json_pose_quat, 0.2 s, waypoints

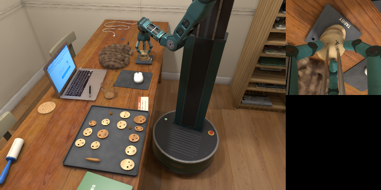R -146 -419 89, 0 0 -100, 91 41 0, 47, tips 0 -32 152, 27 16 152, -27 16 152. Base. Camera 1057 119 827, -68 -31 -67, -40 91 -2
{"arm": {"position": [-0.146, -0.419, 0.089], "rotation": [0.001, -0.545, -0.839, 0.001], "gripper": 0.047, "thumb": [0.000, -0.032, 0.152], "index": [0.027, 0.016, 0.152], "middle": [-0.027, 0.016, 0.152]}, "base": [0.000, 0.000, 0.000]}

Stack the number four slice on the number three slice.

{"arm": {"rotation": [0.001, -0.544, -0.839, 0.002], "gripper": 0.056, "thumb": [0.000, -0.037, 0.152], "index": [0.032, 0.019, 0.152], "middle": [-0.032, 0.019, 0.152]}}
